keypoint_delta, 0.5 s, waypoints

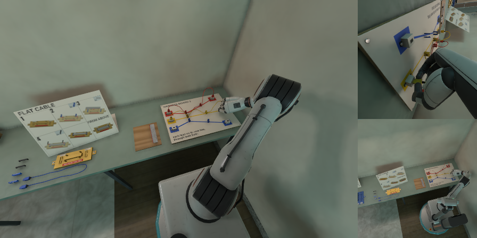R 350 739 704, -10 66 74, -95 15 -26, 0, tips 20 52 154, 25 83 157, 9 64 88, -14 62 79, -31 59 72. Base. Camera 1580, 0 78 62, 100 0 0

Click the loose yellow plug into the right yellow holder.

R497503501503502499511500503t508526486i506475484m500500500r500500499l501500500 B500500500
